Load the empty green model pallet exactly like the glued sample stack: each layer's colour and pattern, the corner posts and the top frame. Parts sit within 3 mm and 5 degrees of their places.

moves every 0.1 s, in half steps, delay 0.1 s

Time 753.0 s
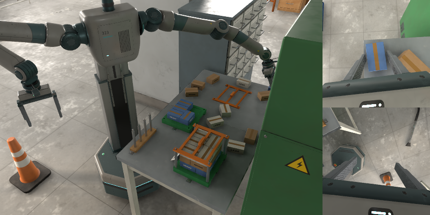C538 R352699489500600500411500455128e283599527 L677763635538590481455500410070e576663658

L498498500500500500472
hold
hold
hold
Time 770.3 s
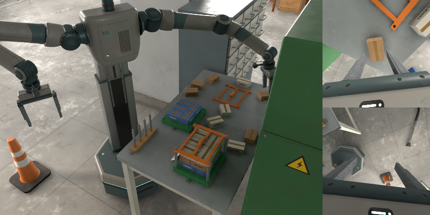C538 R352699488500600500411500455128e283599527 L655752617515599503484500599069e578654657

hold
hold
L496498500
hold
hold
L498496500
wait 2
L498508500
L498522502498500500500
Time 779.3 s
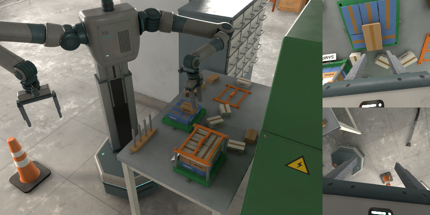C538 R352699488500600500411500455128e283599527 L539735559514599492551500586067e579658633

L625494431498494498511
L625500429498494498500
L625504429498494498509
L625508429
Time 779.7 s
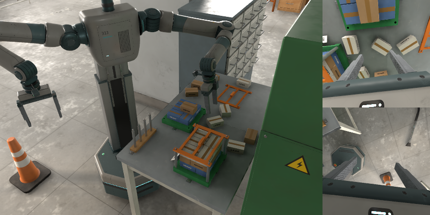C538 R352699488500600500411500455128e283599527 L559734548514599492549500587097e579655633

L625512431500496498500
L627514431498496498500
L625516431498494498500
L625522431498494498500e489504432
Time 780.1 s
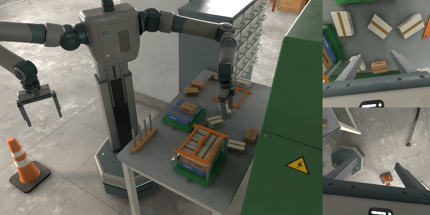C538 R352699488500600500411500455128e283599527 L579736537514599493547500588097e579656627

L621528431498496498503e483512424
L615536435500496498500e477518418
L605544443500496498500e473524416
L583552455
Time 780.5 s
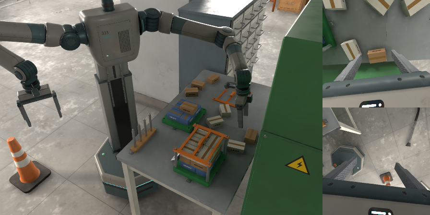C538 R352699488500600500411500455128e283599527 L600742526513599493544500590100e576658613

L562554467
L536546480498498496500
L520536490
L506522498
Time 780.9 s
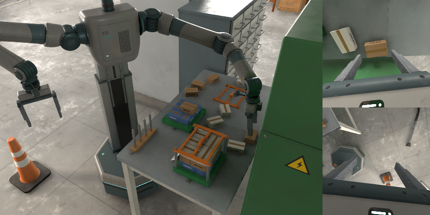C538 R352699488500600500411500455128e283599527 L608749521514599493543500590100e573661606

hold
hold
hold
L500500502
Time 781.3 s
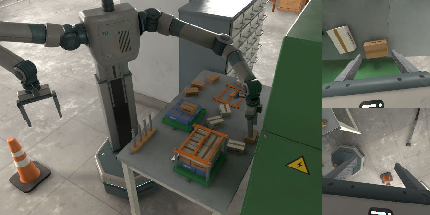C538 R352699488500600500411500455128e283599527 L609751521515599493543500590100e572663605

hold
L500502502
L500512502
L500524504500500502500
L500540504
L498550504
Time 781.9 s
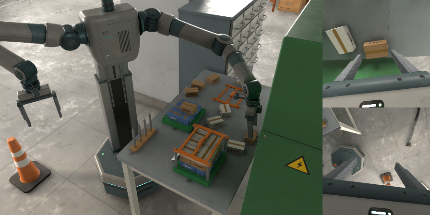C538 R352699488500600500411500455128e283599527 L609753521515599493543500590100e572664604

L498550502
L500542502
L500530502
L498520502
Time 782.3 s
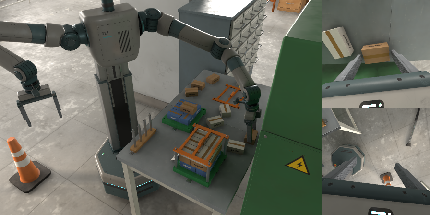C538 R352699488500600500411500455128e283599527 L609760521514599493543500590100e570668602

hold
hold
hold
L500498502500500500473
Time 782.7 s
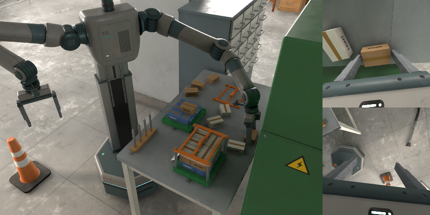C538 R352699488500600500411500455128e283599527 L609763521514599493543500590100e569669601

hold
L500498502
hold
hold
hold
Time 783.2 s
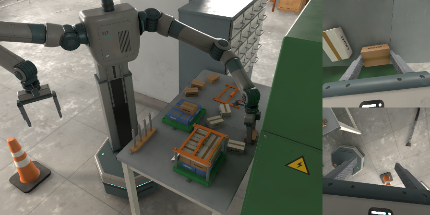C538 R352699488500600500411500455128e283599527 L609763521514599493543500590083e569669601

L498486502
L496472504
L488442512500494500500
L476420524500486500500
L454404539500474500500
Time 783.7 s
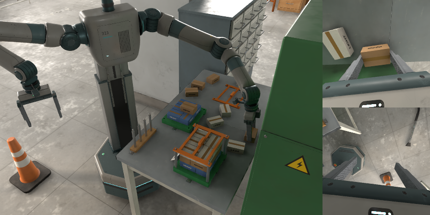C538 R352699488500600500411500455128e283599527 L608758522514599493542500591083e570667603

L435404559500462500500
L419414571500454502500
L409430579500450502500
L405444579500448502500
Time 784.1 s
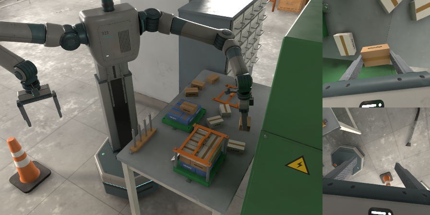C538 R352699488500600500411500455128e283599527 L598744530516599496523501597083e576660614

L405454579502446502500
L405462581502446502500
L405468581502446502500
L405472581500446502500
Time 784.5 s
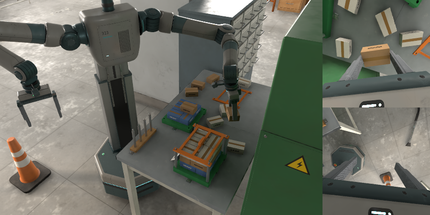C538 R352699488500600500411500455128e283599527 L583737542516599500494501600083e578657625

L403476581500446502500
L403478581500446502500
L403480581502446502500
L403480581502444502500
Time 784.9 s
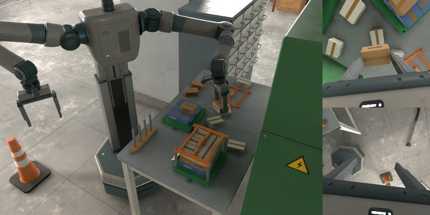C538 R352699488500600500411500455128e283599527 L568733554515599504466501594083e579656632

L403480581502444502500
L403482581502446502500e502498522
L403484581500446502500e500498518
L405490579500448502500e498504514
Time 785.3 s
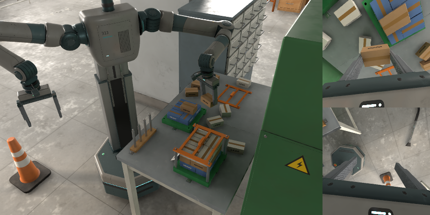C538 R352699488500600500411500455128e283599527 L553730566513599509440501580083e579656637

L409498575502448502500e498510510
L419508567502456502500e496514504
L433518555502462502500
L454524537500474502500
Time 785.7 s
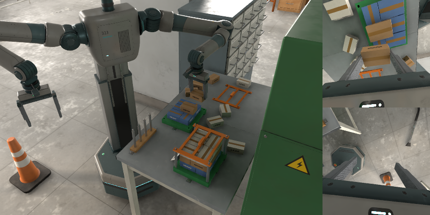C538 R352699488500600500411500455128e283599527 L538731578510599512419501559083e579657640

L472524524
L486516512
L494508506500498500500
hold
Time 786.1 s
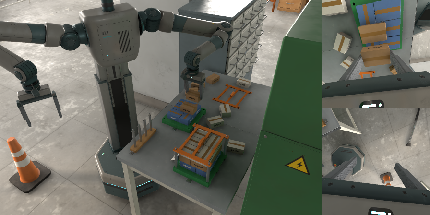C538 R352699488500600500411500455128e283599527 L534734581508599513415500553083e579659640

hold
hold
L500508502
L498520500500498500500
L498534500
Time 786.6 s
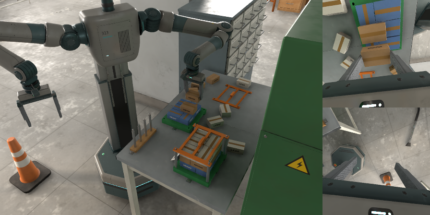C538 R352699488500600500411500455128e283599527 L534734581508599513415500553083e578659640

L498542498
L496544498
L496542496
L496534498
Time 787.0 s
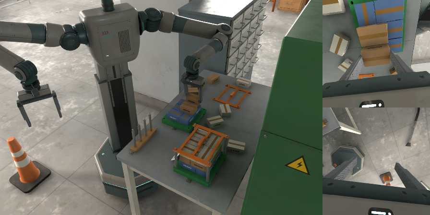C538 R352699488500600500411500455128e283599527 L534741580508599513415500553083e578662639

L498526498
L500516500
L500510502
L500504502
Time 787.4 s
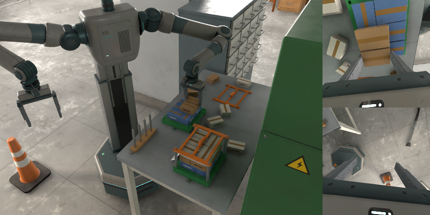C538 R352699488500600500411500455128e283599527 L533746580508599513415500553083e577665638

hold
hold
L500502502500500500512
hold
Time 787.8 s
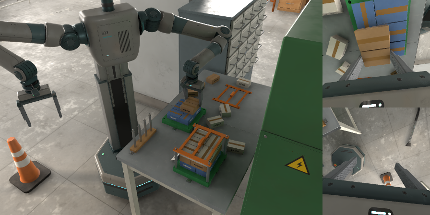C538 R352699488500600500411500455128e283599527 L533746580508599513415500553085e577665638

L500500502
hold
L500492502
L500482502
L500464504
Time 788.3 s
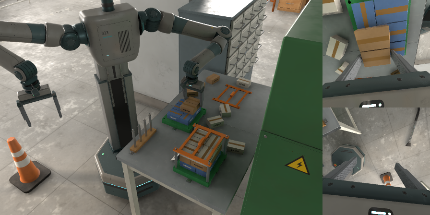C538 R352699488500600500411500455128e283599527 L533746580508599513415500553095e577665638

L500442504
L500430516502496498500
L502432536504490496500
L501450566508480494500
